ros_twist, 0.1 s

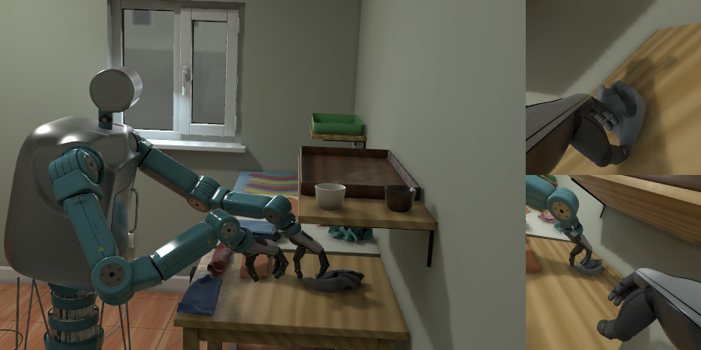R 572 -178 111, 8 31 -95, 91 35 20, 38, tips 15 20 124, 21 73 125, 4 74 125. L 696 74 22, 0 1 -100, -100 -2 0, 39, tips 15 -20 124, 21 -74 125, 4 -73 125. Base. Camera 614 -1772 710, -4 98 -21, 100 4 4

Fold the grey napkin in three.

right_twist: {linear: {x: 0.000, y: 0.000, z: 0.000}, angular: {x: 0.00, y: 0.00, z: 0.00}}
right_gripper: {position: 0.038}
right_thumb: {thumb_x: 0.000, thumb_y: 0.000, thumb_z: 0.000}
right_index: {index_x: 0.000, index_y: 0.000, index_z: 0.000}
right_middle: {middle_x: 0.000, middle_y: 0.000, middle_z: 0.000}
left_twist: {linear: {x: 0.001, y: -0.005, z: -0.047}, angular: {x: 0.00, y: 0.00, z: 0.00}}
left_gripper: {position: 0.039}
left_thumb: {thumb_x: 0.000, thumb_y: 0.000, thumb_z: 0.000}
left_index: {index_x: 0.000, index_y: 0.000, index_z: 0.000}
left_middle: {middle_x: 0.000, middle_y: 0.000, middle_z: 0.000}
cmd_vel: {linear: {x: 0.000, y: 0.000}, angular: {z: 0.00}}
